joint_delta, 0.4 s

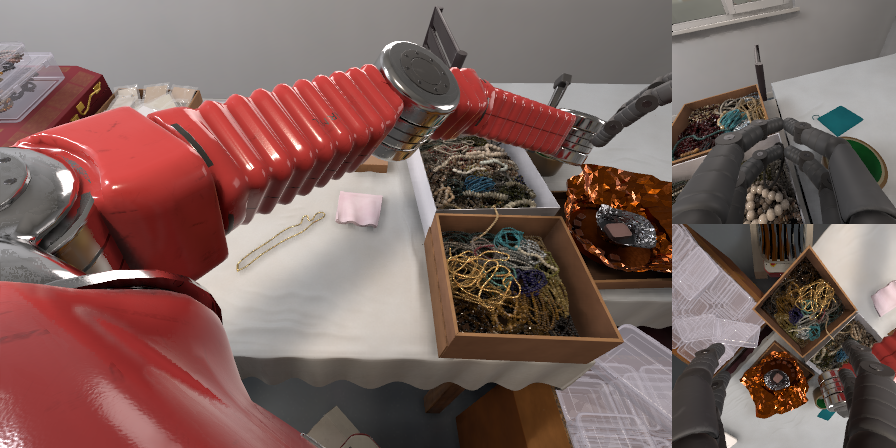R joints 97 7 -65 74 85 -115 -24, 544 3 319, 0 0 -100, 0 100 0, 126, tips 18 -74 147, 18 74 147, -18 74 147, -18 -74 147. L joints 88 7 -114 40 -147 62 2, 843 248 121, 73 54 -42, 52 -84 -16, 0, tips 18 5 146, 18 -8 146, -18 -9 146, -18 8 147. Torso joints 385. Camera 98 55 543, 45 46 -77, 72 -70 0

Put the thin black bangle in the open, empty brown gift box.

L550540510584514541487500t500498499i500504498m500505498r500495498
